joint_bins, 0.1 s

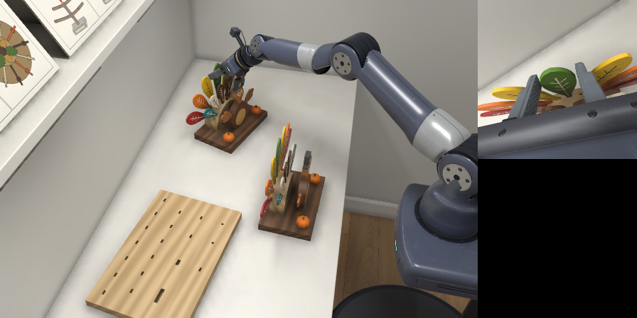R joints 36 76 28 28 29 144, 765 -442 211, 73 -25 -63, -32 -95 0, 49. Torso joints 577. Base. Camera 368 882 1096, 18 -71 -68, -97 -24 0

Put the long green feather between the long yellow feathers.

128 128 128 128 128 128 134 128 128 128 128
